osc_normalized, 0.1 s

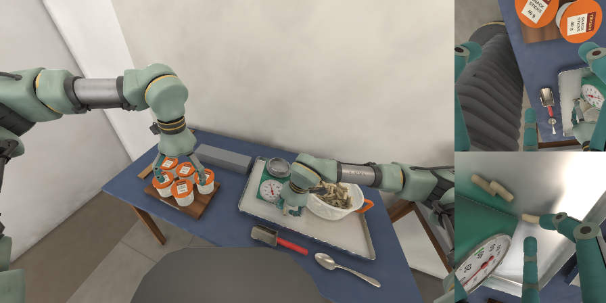R 422 -234 824, 10 -5 -99, -85 51 -11, 90, tips 0 -117 122, 18 10 147, -18 11 147. L 420 127 1029, 0 0 -100, 100 -9 0, 119, tips 0 68 147, 59 -33 147, -59 -34 147. Base. Head 0 40. Camera 111 0 1369, 76 0 -65, 0 -100 0

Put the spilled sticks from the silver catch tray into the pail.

[0.000, -0.004, -0.024, -0.001, -0.002, 0.006, -0.26, 0.000, 0.000, 0.000, 0.000, 0.000, 0.000, 0.000, 0.000, 0.000, 0.000, 0.000, 0.000, 0.000, 0.000, 0.000, -0.69, 0.000, 0.000, 0.000, 0.000, 0.000, 0.000, 0.000, 0.000, 0.000, 0.000, 0.000, 0.000, 0.000, 0.000]
